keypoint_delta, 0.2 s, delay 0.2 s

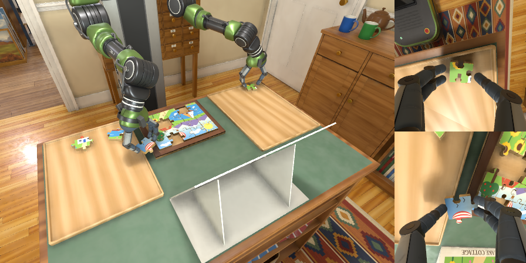R -164 526 517, 12 99 8, 62 -14 77, 49, tips 0 -33 145, 12 33 146, -12 33 146. L 269 547 947, -1 100 1, 98 1 18, 52, tips 0 35 145, 12 -34 146, -12 -34 146. Base. Camera 585, 1 68 74, 100 -2 0

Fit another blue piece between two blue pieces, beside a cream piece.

R573504546526494487430510489t500505499i500497500m500496499 L500500500505500501496500499t500500500i500500500m500500500 B500500500
